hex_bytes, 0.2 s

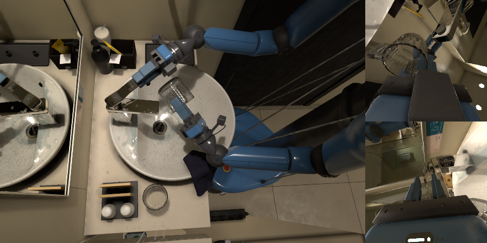R -83 663 353, -76 18 -62, 14 98 11, 28. L 35 707 303, -63 -26 73, -30 -79 -54, 7. Camera 909, 7 95 32, 100 -8 0

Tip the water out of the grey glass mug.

800800800800800800B277FA7F87F786379A81EFFF
